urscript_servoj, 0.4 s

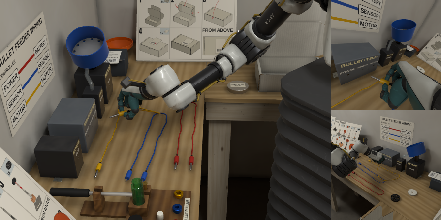R joints -16 39 100 -12 -79 120, 334 -559 77, 32 -18 -93, -16 -98 14, 2, tips 18 34 106, 19 58 108, 6 45 63, -11 43 56, -22 42 51. Torso joints 426. Base. Camera 883 451 809, -49 -69 -53, -80 59 -4
servoj([-0.2837, 0.6866, 1.7395, -0.2035, -1.3872, 2.0902])
rq_move(249)
set_thumb([0.018, 0.034, 0.106])
set_index([0.019, 0.058, 0.108])
set_middle([0.006, 0.045, 0.063])
set_ring([-0.011, 0.043, 0.056])
set_little([-0.022, 0.042, 0.051])
set_torso([0.426])
set_base([0.000, 0.000, 0.0000])

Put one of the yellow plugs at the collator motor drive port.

servoj([-0.5353, 0.9847, 1.7081, 0.0257, -1.3540, 2.4483])
rq_move(255)
set_thumb([0.018, 0.037, 0.105])
set_index([0.020, 0.053, 0.106])
set_ring([-0.011, 0.044, 0.055])
